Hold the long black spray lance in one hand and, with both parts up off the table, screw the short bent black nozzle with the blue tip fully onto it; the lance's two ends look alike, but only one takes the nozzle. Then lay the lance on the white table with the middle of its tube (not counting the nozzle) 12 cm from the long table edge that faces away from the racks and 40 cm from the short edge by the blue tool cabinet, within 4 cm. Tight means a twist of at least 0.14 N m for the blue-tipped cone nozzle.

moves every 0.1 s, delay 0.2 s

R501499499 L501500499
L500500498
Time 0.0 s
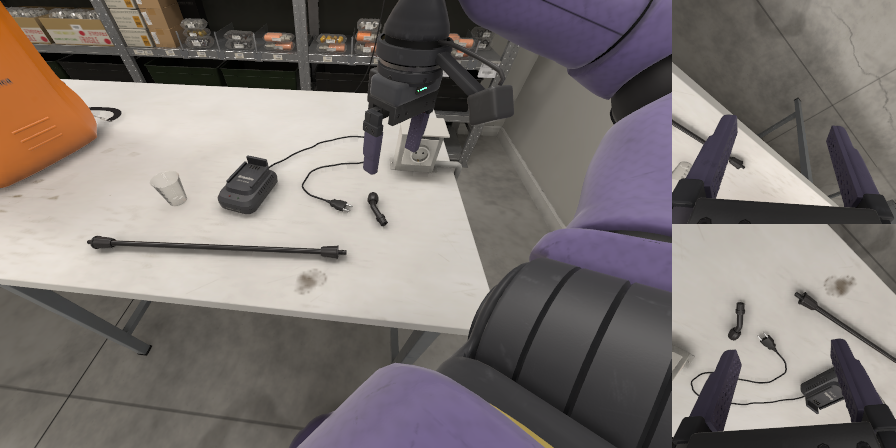C549 R517551321500600500422500437068e566520301 L409552245500600500422500437068e416508189

L497501495502497499500
R500500498 L492503491506494498500e500508487
L487507488510490497500e501513480
L486512487513488496500e501521475
L488518488516487493500e501531473
L492524495518488491500e501539475
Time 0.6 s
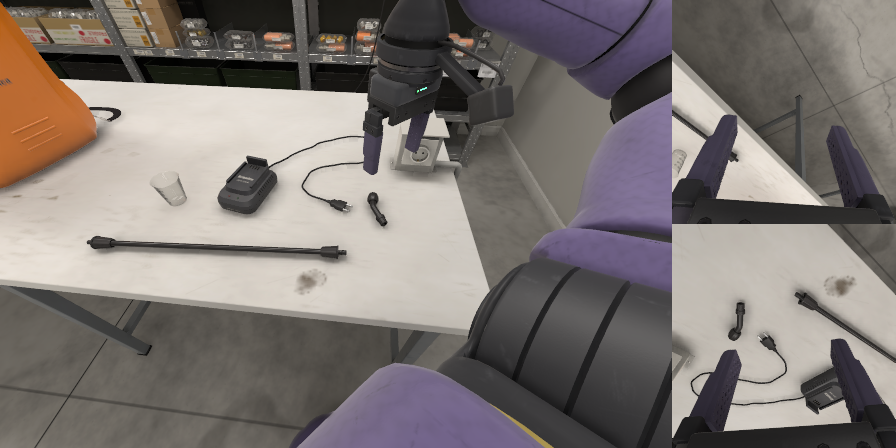C549 R517551321500600500422500437068e566520300 L405553242503600508428508431068e416512183

L499528505520490489500e500548483
L509528518522493487500e500551491
Re498498501 L519525532523498486500e499552503
L528519542522503487500e498551514
L537510549521507488500e497546525
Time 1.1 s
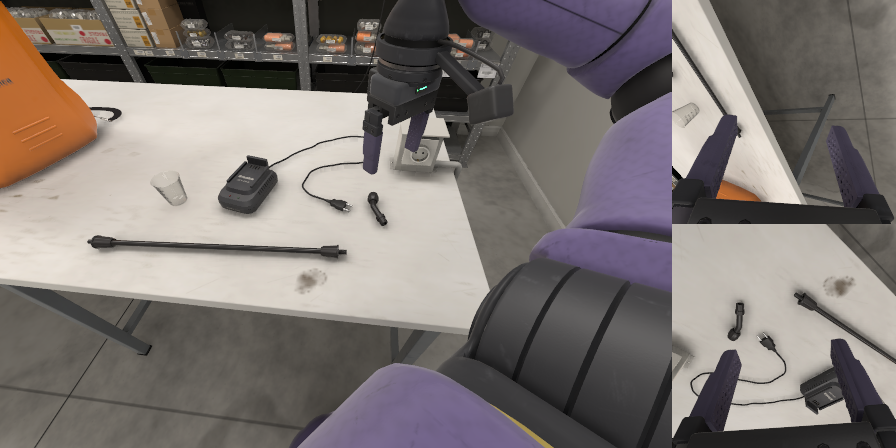C549 R517551322500600500422500437068e566520301 L404568246518586548450550430068e416542173

L542502549519509490500e497540531
L542494545516510492500e497531533
L537491536513509494500e498522530
L529491524510507496500e500515523
L518494512506505498500e500508515
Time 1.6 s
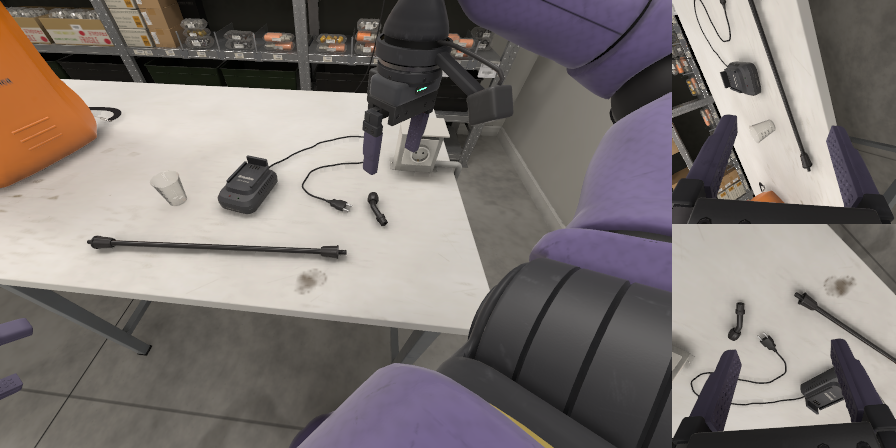C549 R517551321500600500422500437068e566520301 L422571270540561568455578457068e415559185

L507497503
hold
hold
hold
hold
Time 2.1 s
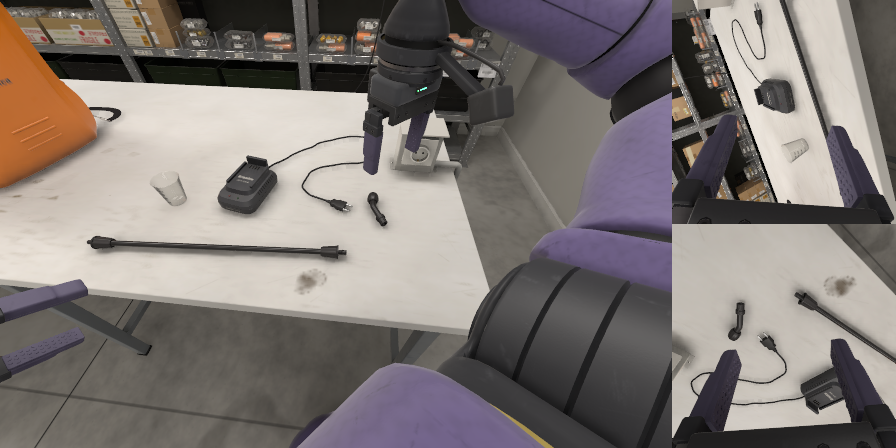C549 R517551321500600500422500437068e566520301 L430569277547553570455583468068e415563191

hold
L501499497
hold
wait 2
R502506505501501500474 L503502503504500498480
R504513512501502500500 L507504508508499495500
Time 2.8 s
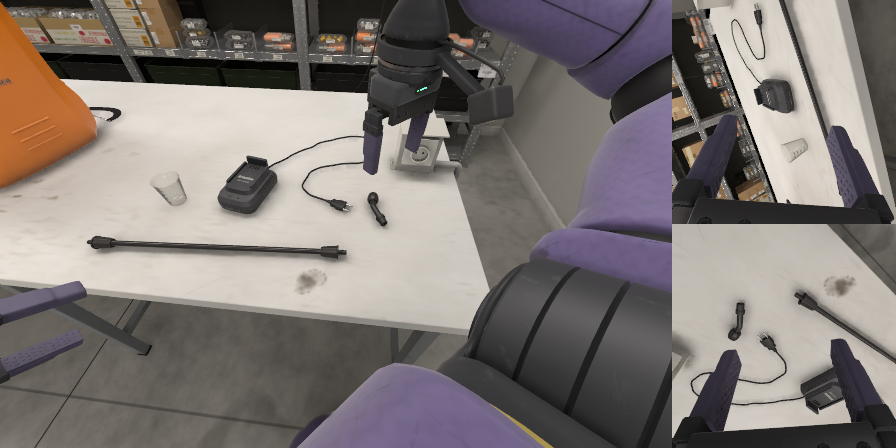C549 R517551321500600500422500437068e566520301 L430569277547553570455583468068e415563191

R506520519501503501500e500513504 L510506513511499492500
R508525523501504501500e500514504 L512508515513500489500
R509532528502505501500e498511504 L512508516513500489500
R509538532502505501500e497512505 L512508515513499489500
R509540532502506501500e493509507 L510507513512499490500
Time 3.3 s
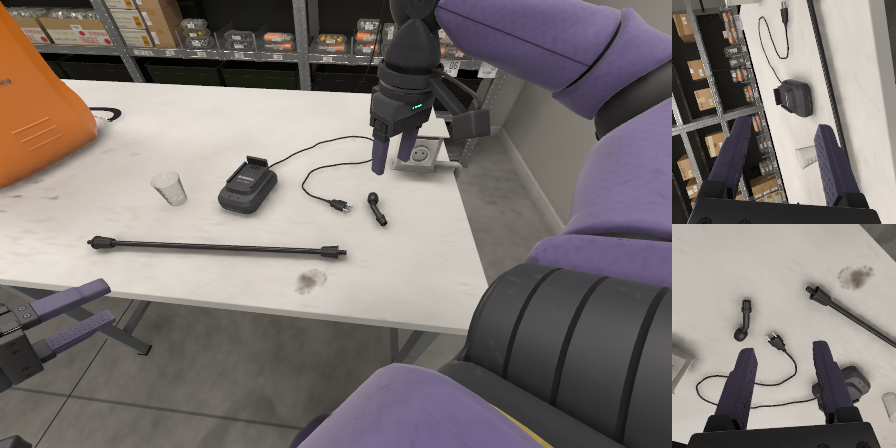C549 R519562331499600501419500441042e567527302 L435573283553532578467593484048e421573193

R509540530503507501500e492505507 L509506511511499491500
R507538527503507501500e490507509 L508505509509500493500
R506537523503506501500 L507504507507500494500
R505535519503506501500 L505503505506500495500
R504531516503506501500 L503502503505500497500
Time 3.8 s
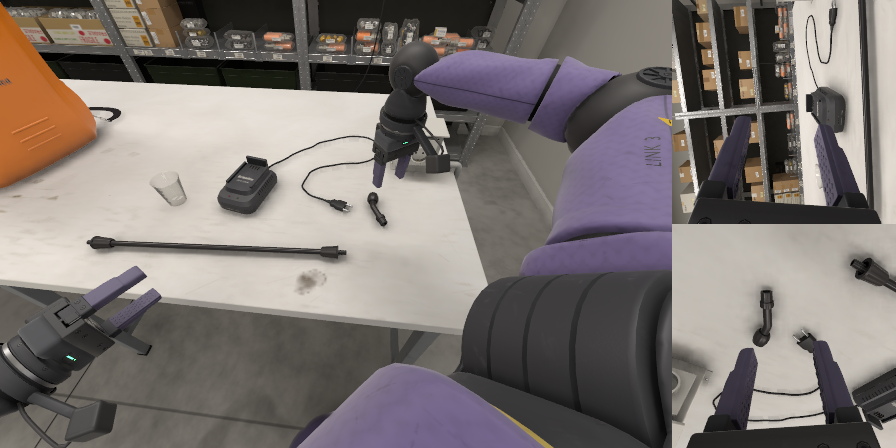C549 R524584348498600504413500451042e563531305 L440576290555507583483599503048e430583198

R503528512502506501500 L501501501
R501525508502505501500
R500521505502504501500 L500499498
R501518503502503501500
R500514502
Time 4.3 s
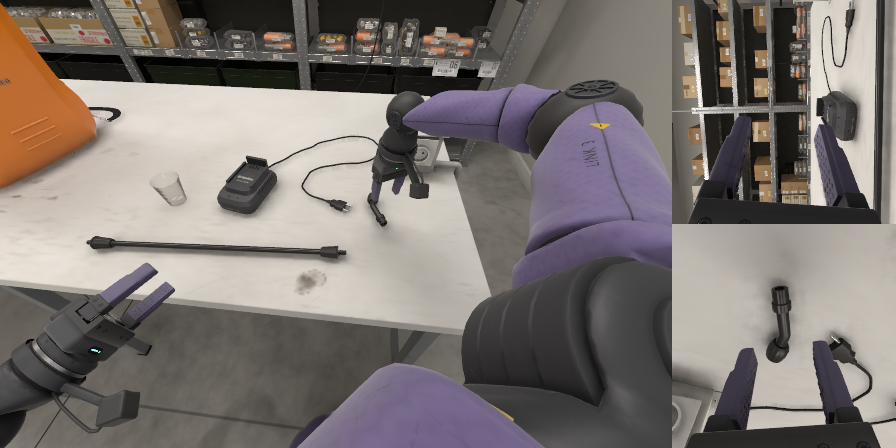C549 R525599355497600507408500460042e558534308 L441577292555500583487599508048e433585200

R500510500
hold
R500500498
hold
hold
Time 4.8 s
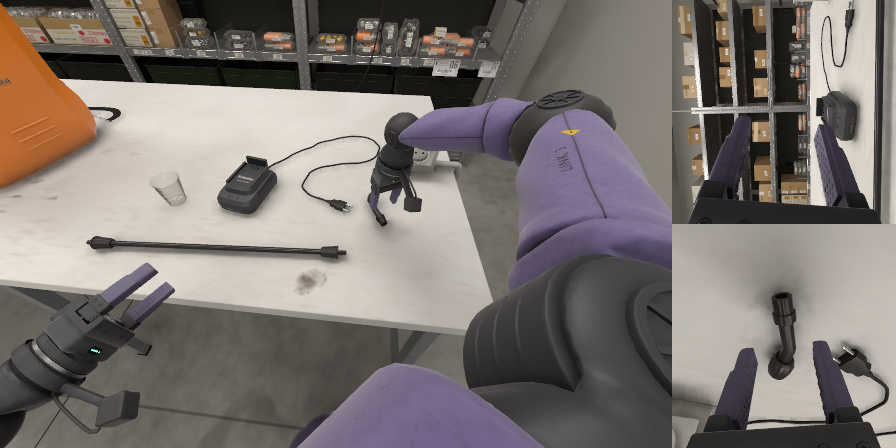C549 R526606357497600508407500462042e556536309 L441577292555500583487599508048e433585199

hold
hold
R499498497
hold
R500498497
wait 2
R498505503
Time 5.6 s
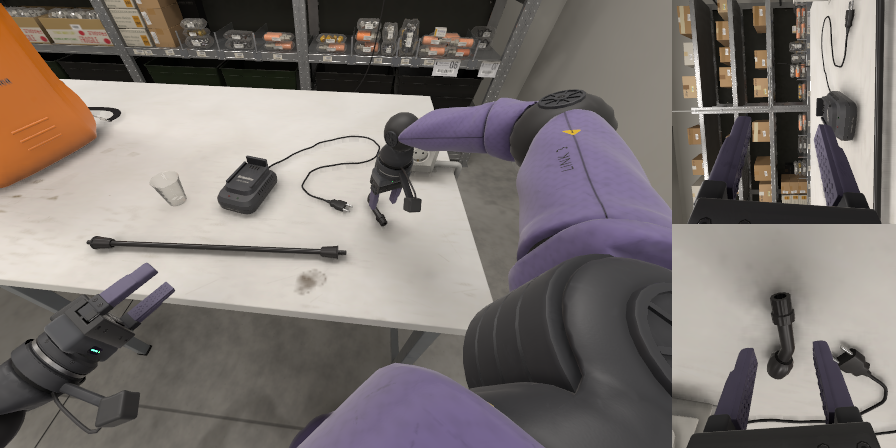C549 R525606356497600509407500462042e556536309 L441577292555500583487599508048e433585200

R496512507
R496516508500500500500
R497517506
R498516503500500500500
R499514501
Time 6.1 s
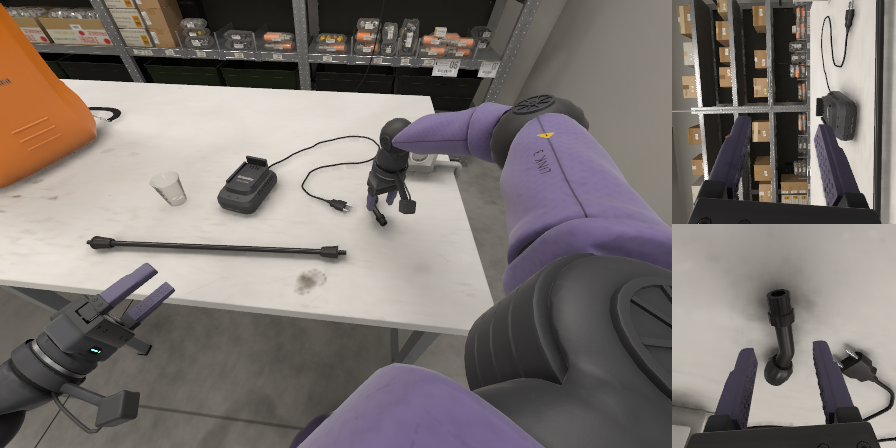C549 R524611359497600508407500462042e551538311 L441577292555501583487599508048e433585200

R500511499
R500507498
R500503498
hold
hold
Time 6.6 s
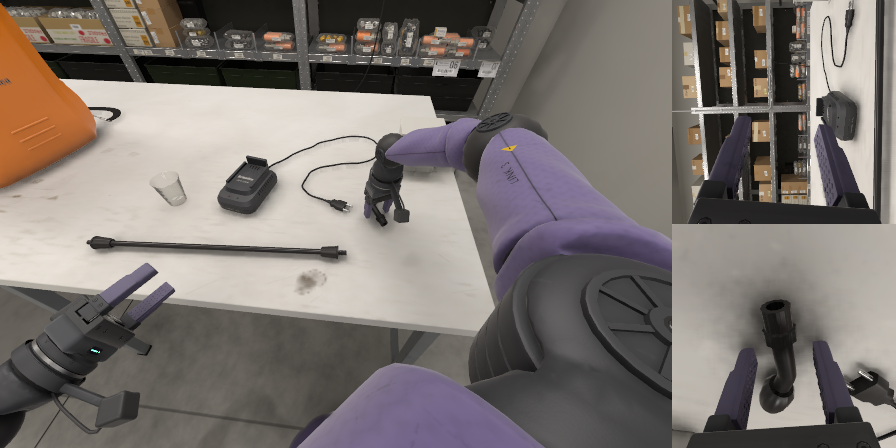C549 R524619361496600508407500462042e546543312 L441577292555500583487599508048e433585199

R500498498500500500460
R500498498500500500460
R500499498500500500460
R500499498500500500462
hold
hold
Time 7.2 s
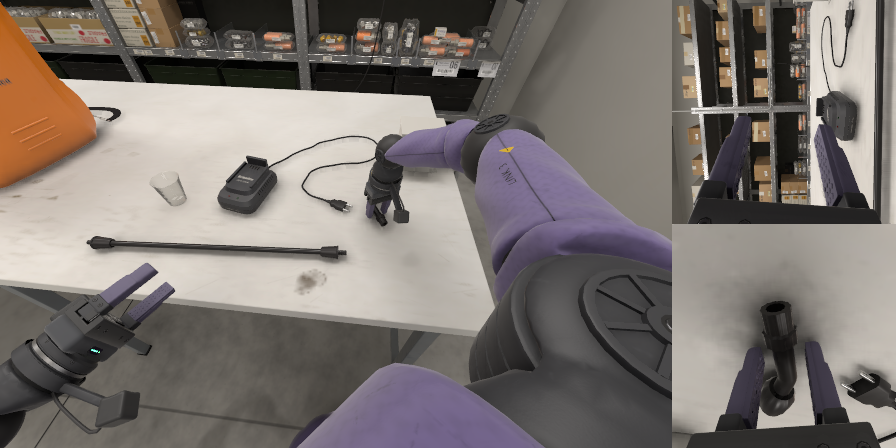C549 R524619361496600508407500462024e546544312 L441577292555500583487599508048e433585199

hold
hold
R499489497
R497479496501499500500
R494471494501495500500
R490467492501489500500
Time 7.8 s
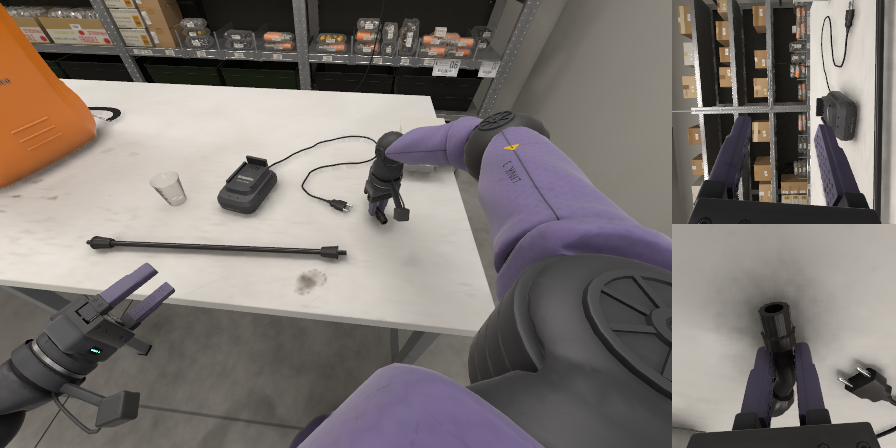C549 R523615360496600508408500462015e548541312 L441577292555500583487599508048e433585199

R486468489501481500500
R483471487502475500500
R478472485503471500500
R474473482504468501500
R470475479504467500500
